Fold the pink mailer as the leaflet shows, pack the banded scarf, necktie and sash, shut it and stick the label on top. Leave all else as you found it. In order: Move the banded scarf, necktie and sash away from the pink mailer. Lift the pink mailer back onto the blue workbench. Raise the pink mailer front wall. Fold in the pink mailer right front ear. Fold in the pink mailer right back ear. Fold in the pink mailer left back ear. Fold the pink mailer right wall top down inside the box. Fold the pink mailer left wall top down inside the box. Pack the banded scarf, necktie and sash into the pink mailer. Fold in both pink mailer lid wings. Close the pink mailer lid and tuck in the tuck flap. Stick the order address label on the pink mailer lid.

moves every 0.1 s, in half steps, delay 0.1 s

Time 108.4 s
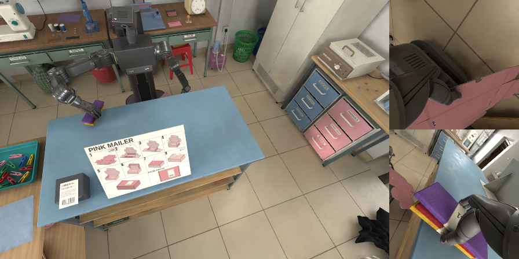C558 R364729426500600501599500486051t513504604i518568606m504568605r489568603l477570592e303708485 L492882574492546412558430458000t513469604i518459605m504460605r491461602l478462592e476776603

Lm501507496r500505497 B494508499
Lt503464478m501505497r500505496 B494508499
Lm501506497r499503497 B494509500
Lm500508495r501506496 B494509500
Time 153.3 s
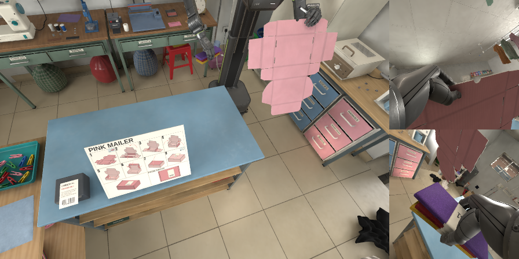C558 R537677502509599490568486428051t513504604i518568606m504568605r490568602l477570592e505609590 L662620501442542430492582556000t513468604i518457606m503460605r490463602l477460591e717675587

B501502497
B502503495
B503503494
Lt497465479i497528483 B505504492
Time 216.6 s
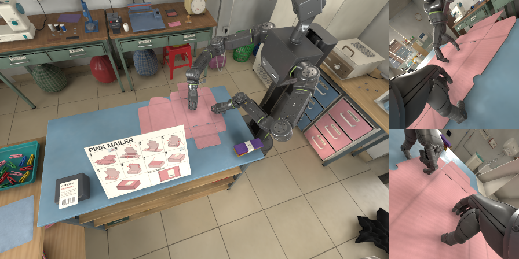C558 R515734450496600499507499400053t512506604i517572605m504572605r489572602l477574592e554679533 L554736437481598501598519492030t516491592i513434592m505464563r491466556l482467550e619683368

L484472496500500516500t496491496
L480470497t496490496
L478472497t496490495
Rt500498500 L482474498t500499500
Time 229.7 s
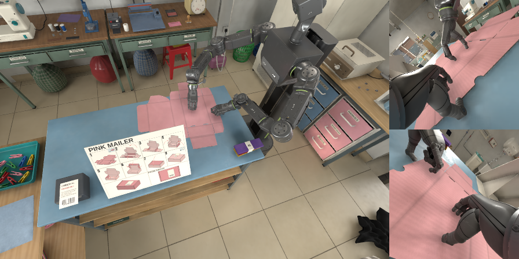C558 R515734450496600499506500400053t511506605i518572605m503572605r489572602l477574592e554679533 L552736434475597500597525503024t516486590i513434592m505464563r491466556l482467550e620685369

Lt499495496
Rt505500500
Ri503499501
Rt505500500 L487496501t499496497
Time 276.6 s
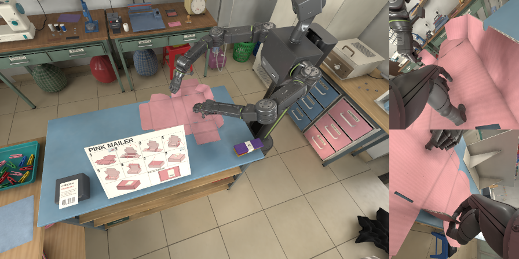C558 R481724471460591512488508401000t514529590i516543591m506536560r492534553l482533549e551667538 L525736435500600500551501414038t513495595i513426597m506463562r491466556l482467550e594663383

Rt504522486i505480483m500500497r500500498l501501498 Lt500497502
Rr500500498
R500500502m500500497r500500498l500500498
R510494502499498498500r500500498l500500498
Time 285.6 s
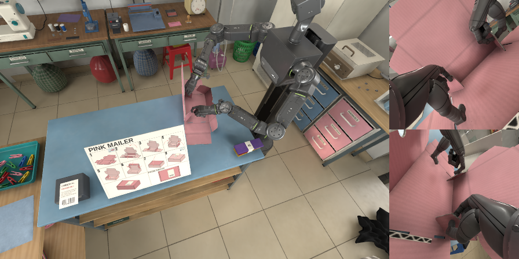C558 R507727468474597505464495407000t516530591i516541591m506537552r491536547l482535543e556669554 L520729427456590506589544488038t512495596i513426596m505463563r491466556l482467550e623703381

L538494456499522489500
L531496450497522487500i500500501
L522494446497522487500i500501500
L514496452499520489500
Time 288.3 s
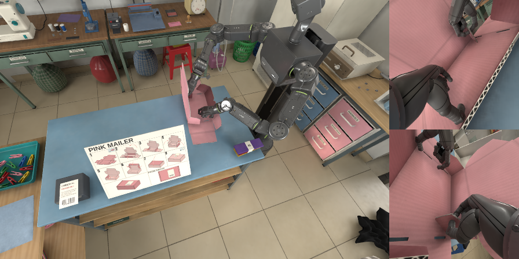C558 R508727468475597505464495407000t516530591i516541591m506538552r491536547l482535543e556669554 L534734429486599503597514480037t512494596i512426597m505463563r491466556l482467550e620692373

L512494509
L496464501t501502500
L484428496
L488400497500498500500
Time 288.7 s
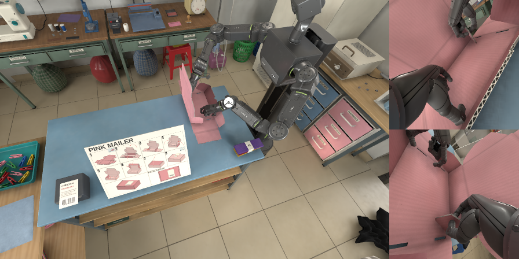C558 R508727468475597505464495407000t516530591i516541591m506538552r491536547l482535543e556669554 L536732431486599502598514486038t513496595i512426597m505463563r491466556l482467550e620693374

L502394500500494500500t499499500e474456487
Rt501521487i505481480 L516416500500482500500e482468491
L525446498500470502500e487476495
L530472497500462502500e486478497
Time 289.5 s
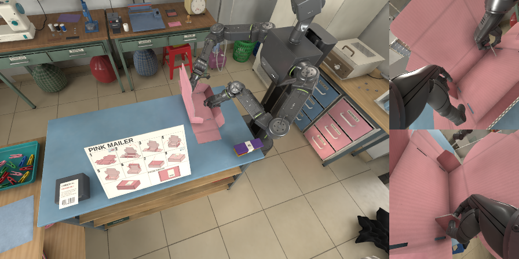C558 R508727468474597505464495407000t516530591i516541591m506538552r491536547l482535543e556669554 L540712430484599498598516512038t512495596i512426597m505463563r491466556l482467550e613679371

Re500504498 L530488489498458500500e441308522
L522490487499470498500e460362527
L511494490499484498500
hold
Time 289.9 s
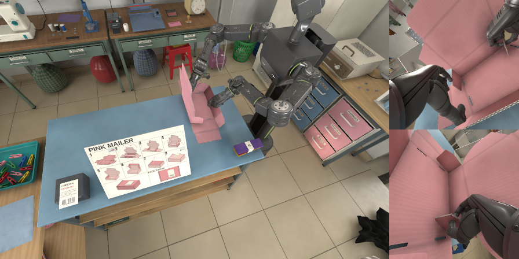C558 R508727468475597505464495407000t516530591i516541591m506538552r491536547l482535543e556669554 L545710429484599495592517534038t512495596i512426597m505463563r491466556l482467550e603649372

hold
hold
hold
hold
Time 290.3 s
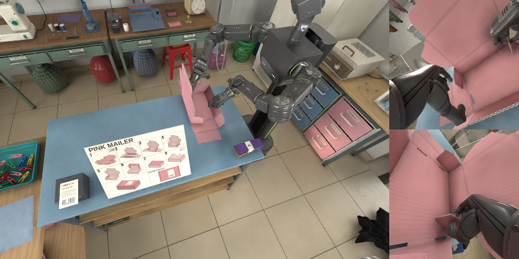C558 R508727468475597505464495407000t516530591i516541591m506538552r491536547l482535543e556669554 L545710428485599494592516536038t512495596i512426597m505463563r491466556l482467550e602646373

Lt501504503i500494501m500500504r500500501
Lt501515505i501482500m499490520r500499512l501500504
Lt501526501i503475497m498461534r498478536l499494525
Lt500529492i505472492m498434524r497442537l495465538
Lt499521489i504481493m500437506r497427518l491434520
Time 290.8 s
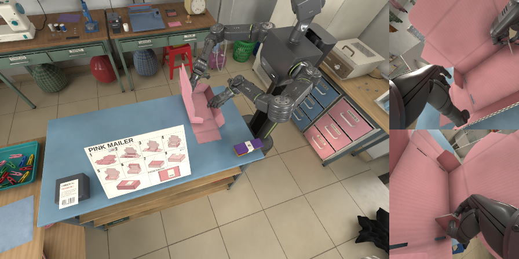C558 R508727468475597505464495407000t516530591i516541591m506538552r491536547l482535543e556669554 L545710428485599494592516536066t513510600i513409597m504453585r491465572l483468558e602646373

Lr500445497l492435494
Lr502479493l497464484
Lt500502498m500496498r501491495l501489489
Lr500495497
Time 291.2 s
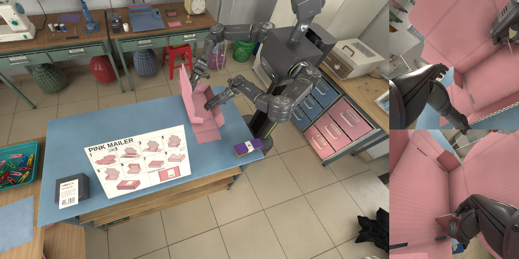C558 R508727468475597505464495407000t516530591i516541591m506538552r491536547l482535543e556669554 L545710428485599494592516536080t512531590i517390590m504390591r490394591l473399575e602646373

R500508502 Ll501496496
R500512502
R500514502 Ll499497496
hold
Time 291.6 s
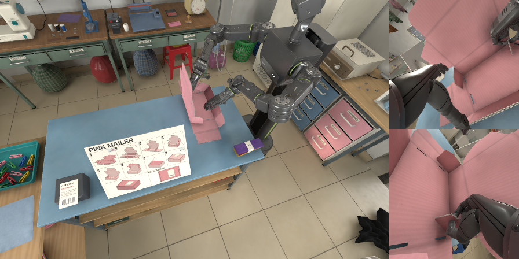C558 R508727468474597505464495407000t516530591i516541591m506538552r491536547l482535543e556669554 L545710428485599494592516536080t512531589i517390590m503389591r489389588l475396571e602646373

R500512502t501521486i505481481
hold
R500514502
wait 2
L503518503499500504500e491498510
L507538506496498507500e481500518
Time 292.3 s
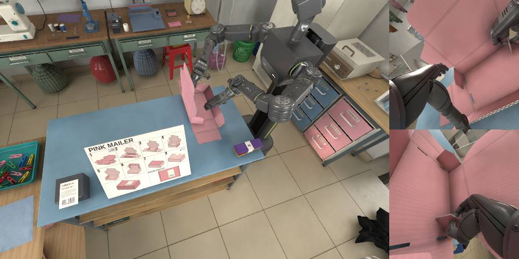C558 R508727468474596505464495407000t515530591i516541590m506538551r491536547l482535543e556669554 L546710428485599494592516536080t512531589i517390590m503389591r489389588l474395569e602646373

R500514502 L509552506496498509500e475500525
L507556506496498509500e475508525
L501556502e477514525
R500516502 L496552501
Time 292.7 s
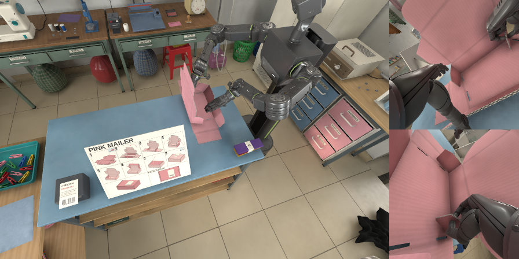C558 R508727468474596505464495407000t515530591i516541590m506538551r491536547l482535543e556670554 L547717429481598492591521537080t512531589i517390590m503389591r489389588l474395569e598646377

Rt503522485i505482485 L490532498
R500514502 L484512496500500498500
L481496495501500496500
L479492495503500495500
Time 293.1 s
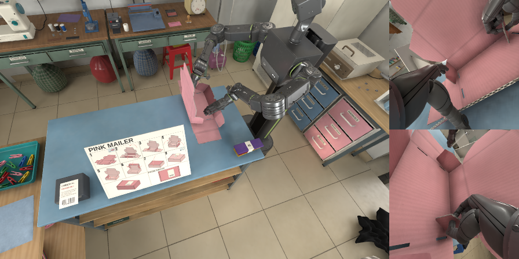C558 R508727468474596505464495407000t515530591i516541590m506538551r491536547l482535543e556670554 L545723429480598492590522537080t512531589i517390590m503389591r489389588l474395569e596648379

R500516502 L479490495503500495500
L477492494503500495500
L477494494501500494500
L477496494502500492500
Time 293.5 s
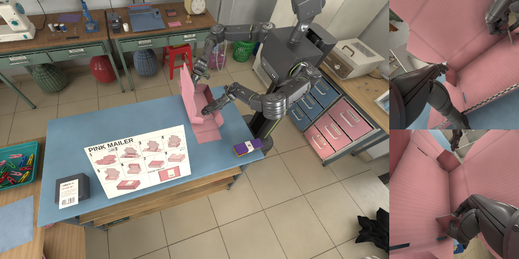C558 R507727468474596505464495407000t515530591i516541591m506538551r491536547l482535543e556670554 L542722428483598493591518537080t512531589i517390590m503389591r489389588l474395569e597647378

L477498494504500493500
L477498494503500495500
hold
Lt500500499
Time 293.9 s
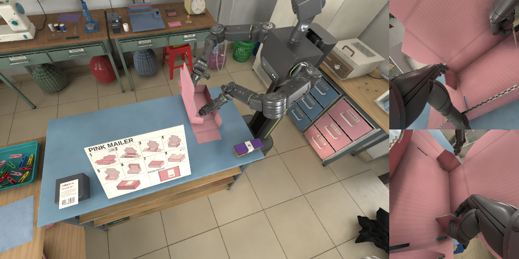C558 R508727468474596505464495407000t515530591i516541591m506538551r491536547l482535543e556670554 L538722427487599495592514537080t512531589i517390590m503389591r489389588l474395569e597647379

L496500501
hold
hold
L500500500
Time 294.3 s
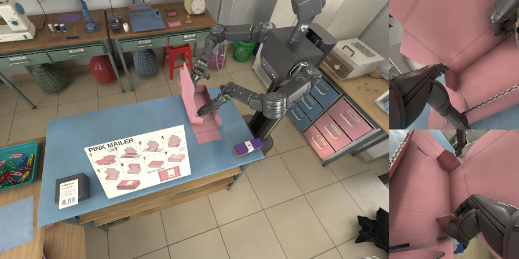C558 R507727468474596505464495407000t515530591i516541591m506538551r491536547l482535543e556670554 L537722427487599495592514537080t513531588i517390590m503389591r489389588l474395569e596647379

L500500500500500498500e497492505
L498502500501500494500
L496504499502500490500
L496506499503500486500t500500501
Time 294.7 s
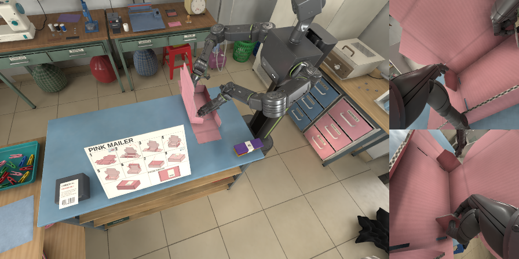C558 R507727468474596505464495407000t515530591i516541591m506538551r491536547l482535543e556670554 L537722427489599496592512537080t512531588i517390590m503389591r489389588l474395569e596646379

L496506499506502485500
L498506500
L498504500503500495500
L500502500
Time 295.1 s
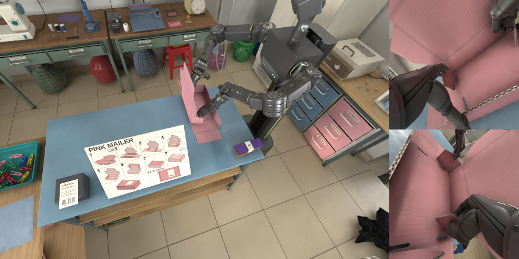C558 R507727468474596505464495407000t515530591i516541591m506538551r491536547l482535543e556670554 L537723427496600498593504537080t512531589i517390590m503389591r489389588l474395569e596645379

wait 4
L498502500
Lt501499499
hold
L498502500
hold
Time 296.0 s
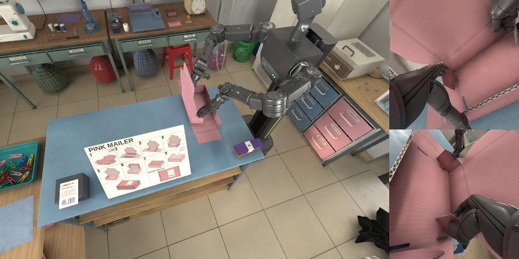C558 R508727468474596505464495407000t515530591i516541591m506538551r491536547l482535543e556670554 L537723427497600499593504537080t513531588i517390590m503389591r489389588l474395569e596645379

Lt501500500
Lr500501500
L498502500500500498500
L500504500501500494500t501500500
L500504500502500492500
L500504502504500493500
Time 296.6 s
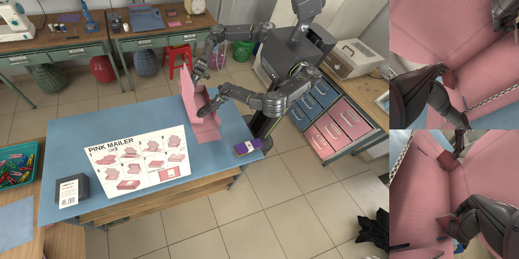C558 R507727468474596505464495407000t515530591i516541591m506538551r491536547l482535543e556670554 L537723427498600499593502537080t514531588i517390590m503389591r489389587l474395569e596645379

Lr501501501
Lr501502502
Lt500500501r502502502
hold
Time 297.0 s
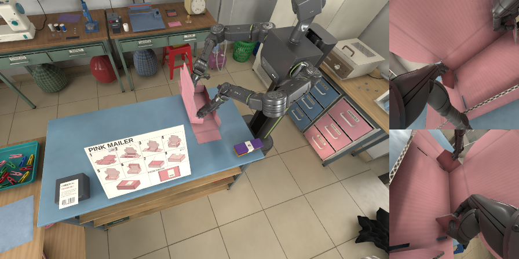C558 R507727468474596505464495407000t515530591i516541591m506538551r491536547l482535543e556670554 L537723427500600500593500538080t514531589i517390590m503389591r488388586l474395569e596645379

Lt499500501r502503503
Lr503503503
Lt499500500
R500500502 Lt499500500r503504503
R499502504
R500504508500498500500
R500502515500492500500 Lr502502501
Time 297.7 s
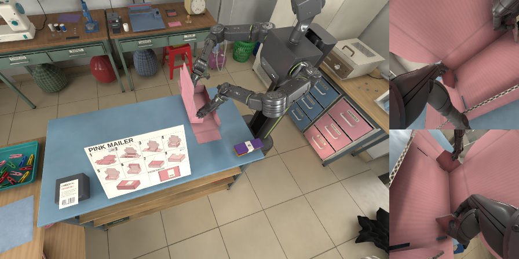C558 R507727468474597505465495407000t515530591i516541591m506538552r491536547l482535543e556669554 L536724427501600500593499538080t512531589i517390590m504389591r490390589l474395569e596645379

R501500519500484500500
R499500522500476500500
R499500522500472500500 Lr501501500
R500498523500470500500 Lt500500499m498500500
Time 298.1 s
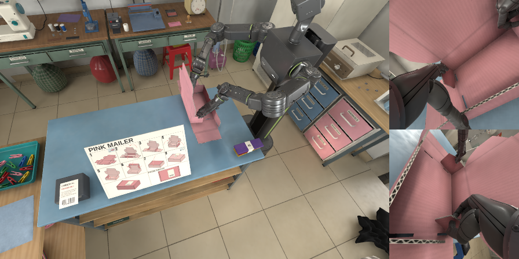C558 R507727471474597502474495404000t515530591i516541591m506538552r491536547l482535543e556668557 L536724427501600500593499537080t513531589i517390590m505389591r490390589l474395569e596645379

R501498521498470500500
R500498516 Lm498501500
R500498508500490500500 Lm497501500r501501500
L502500499
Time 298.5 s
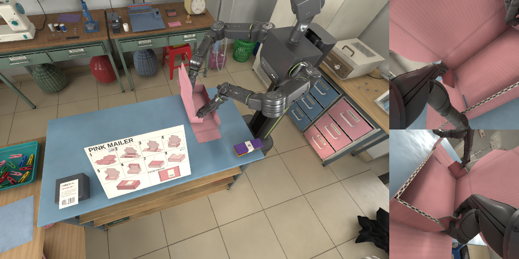C558 R507727474474596498489495401000t515530591i516541591m506538552r491536547l482535543e557667559 L536724427501600500593499537080t513531588i517390590m505389590r490390588l474395569e596645379

Lr500501500
R502500500500500500500t504522484i505482483
Lt499500501m497501501
Lr501501501
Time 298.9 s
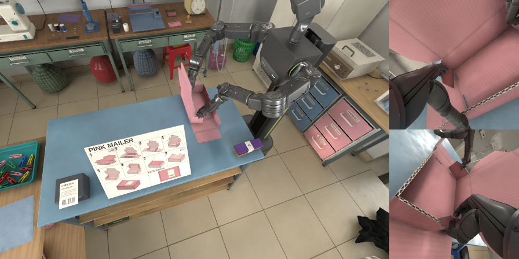C558 R507727474474596498490495401000t515530591i516541591m506538552r491536547l482535543e557667559 L536724427501600500593499537080t513531588i517390590m504389590r489389587l474395569e596645379

hold
Lr501501502
Rt503517489i504485488 Lt499499500m498500500
Rt501506497i501494497 Lt498499500
Rt500499500i500501500 Lt499499500
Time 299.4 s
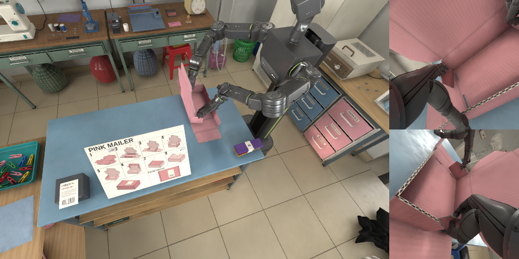C558 R507727474474597498490495401000t515530591i516541591m506538552r491536547l482535543e557667559 L536724427501600500593499537080t512531589i517390590m503390591r489388588l474395569e596645379

Rt500498500 Lr502502501
Rt500498500i499502501 Lm498499500
Rt500498500i499503501 Lt501500500
Rt500495499i499507500m500500502r500499501l500500501
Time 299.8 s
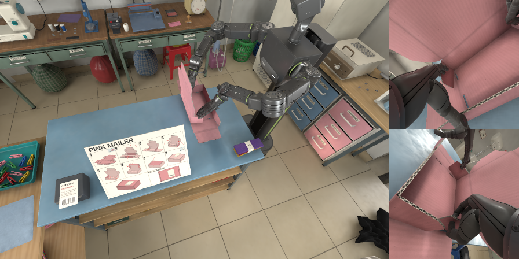C558 R507727474474597498490495401000t515527591i516543592m506538552r491536547l482535543e557667559 L536724427501600500593499537080t512531589i517390590m503390591r489389588l474395569e596645379

Rt500490500i499513500m500500504l500499503
Rt499490500i498514500m500499508r500498505
Rr500499503l501499504
Rm499500506r500499506l500500503
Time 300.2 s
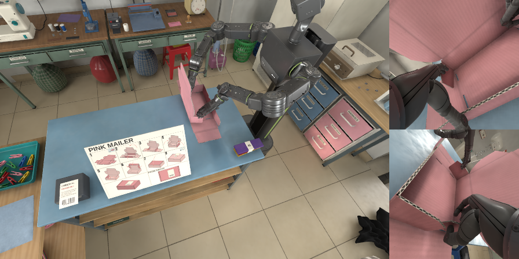C558 R507727474474597498489495401016t514518591i514557592m506537558r491534550l481534546e557667559 L536724427501600500593499537080t513531589i517390590m503389591r489388587l474395569e596645379

R502498500 Lt500500501r502503502
Rr500500504l500500501 Lm499500499
Rm500500501l501500501
R502492500t500501499
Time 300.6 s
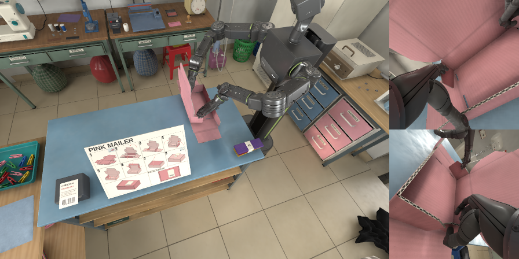C558 R507727474474597498490495401019t513516591i514559592m505537562r491534555l481534548e557667559 L536724427501600500593499537080t512531589i517390590m503389591r489389588l474395569e596645379

R501456504498500500500i500500499 Lm498500500
R501418513497498497500t500502500l500499501
R499416539488492489500
R496440567478486480500t500503500
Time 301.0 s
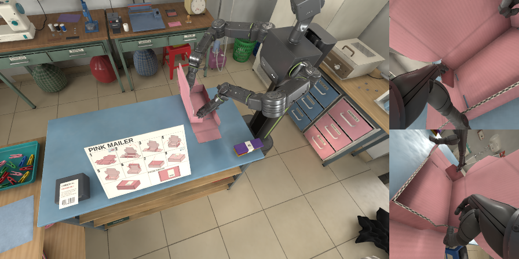C558 R507719475475597496490494401018t513518591i514559591m505537562r491534556l482533549e557665561 L536724427501600500593499537080t512531590i517390590m504389590r490389588l474395569e596645379

R493468587471484474500 Lt499500499
R490484597466482473500 Lm498501501
R489496600466482473500e529530534 Lt500500499
R487512602465482475500e520534517
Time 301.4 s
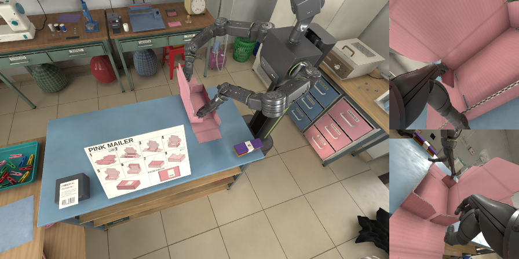C558 R506713491492597476498476403015t514520590i514559591m505537562r491534556l482533550e564667571 L536724427501600500593499537080t512531589i517390590m504389591r490389588l474395569e596645379

R483538599469488482500
R483568595476494490500 Lr502502501
R482590590480498497500
R481594584484500500500 Lm497501501
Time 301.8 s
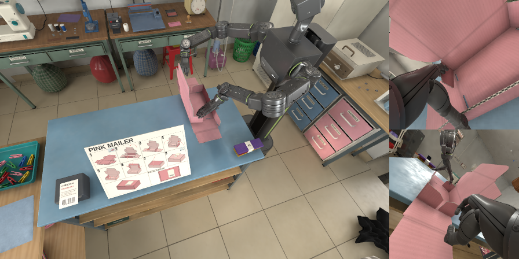C558 R503720506501592462501462408015t514520590i514559591m505537562r491534556l482533550e566672573 L536724427501600500593499537080t513531588i517390590m504389591r490389588l474395569e596645379

R488566557490500500500
R495534528
R502510507 Lt501500501
Lm498501500
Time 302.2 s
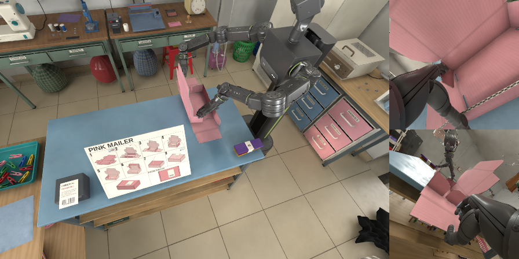C558 R501731515501590456501456410015t514520590i514559591m505537562r491534556l482533550e567680569 L536724427501600500593499537080t512531588i517390590m503389591r490389588l474395569e596645379

hold
hold
hold
R502496499 Lr501501501
R505494497
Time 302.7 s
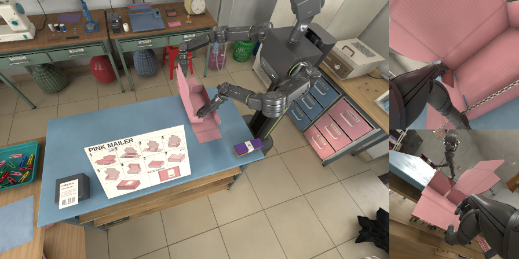C558 R501731515501590456501456410015t514520590i514559591m505537562r491534556l482533550e567680569 L536724427501600500593499537080t513531589i517390590m503390591r490389588l474395569e596645379

Lm498500500
Lt500500499
hold
hold
L502502499501500496500
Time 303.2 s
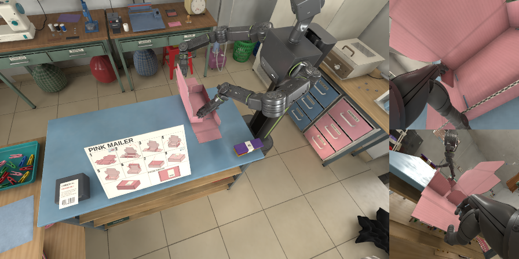C558 R501730515501590456501456410015t514520590i514559591m505537562r491534556l482533550e567679570 L536724427501600500593499537080t513531589i517390590m503389591r489389588l474395569e596645379

L502502499501500494500
L502502499504500493500r502502501
L502502499
L502502499503500497500
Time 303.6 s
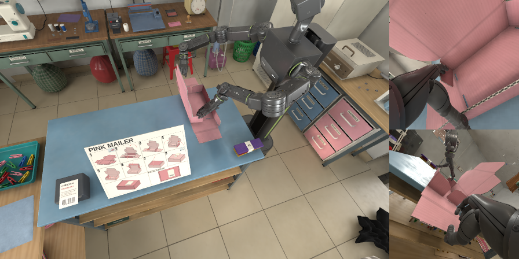C558 R501730515501590456501456410015t514520590i514559591m505537562r491534556l482533550e567679570 L536724427504600501593496537080t513531588i517390590m503389591r489389587l474395569e596645379

Lt500499501
hold
hold
L502502499501500496500
L502504499502500492500
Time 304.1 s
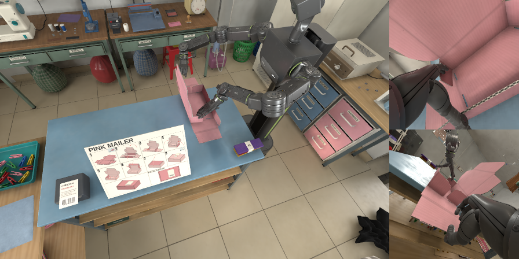C558 R501730515501590456501456410015t514520590i514559591m505537562r491534556l482533550e567679569 L536724427505600502593495537080t513531589i517390590m503389590r489389587l474395569e596645379

L502504499504498491500
L502504499504498491500
L502504499504500493500t500500501
L502504499504500493500r503503502
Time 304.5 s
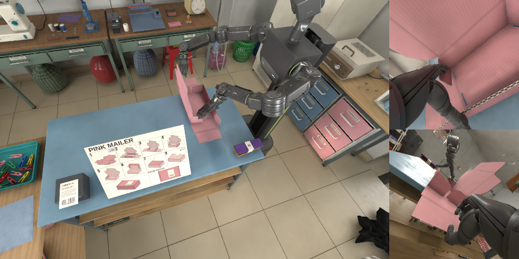C558 R501730515501590456501456410015t514520590i514559591m505537562r491534556l482533550e567679569 L537724427509600503592491537080t513531589i517390590m504389591r489388587l474395569e596645380

hold
hold
Lr503503503
Lt500500499
hold
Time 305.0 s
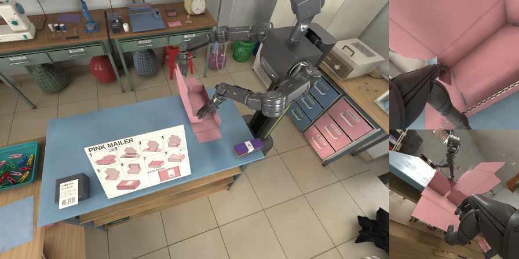C558 R501730515501590456501456410015t514520590i514559591m505537562r491534556l482533550e567679569 L537724427511599504592489537080t513531590i517390590m504389591r489389587l474395569e596645380

hold
L504504499503500495500m497500501
L504506499504500493500
L504506499504500491500
L502506499504500491500
